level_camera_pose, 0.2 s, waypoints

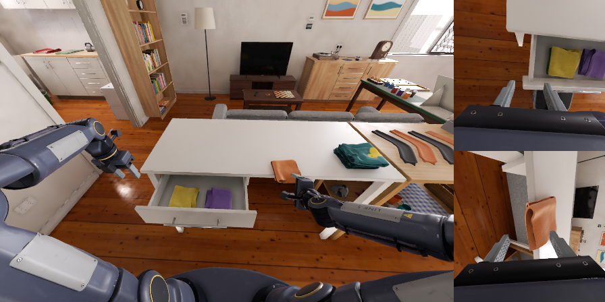R 289 549 395, 4 58 81, 3 -81 58, 78. L -384 466 382, 9 99 10, 99 -9 -5, 56. Base. Camera 1427, 0 66 75, 100 0 0
R572637349504558581503419558078 L404616346509599510599491495056 B500500500

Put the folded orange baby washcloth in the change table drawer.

R572638349 L404616345
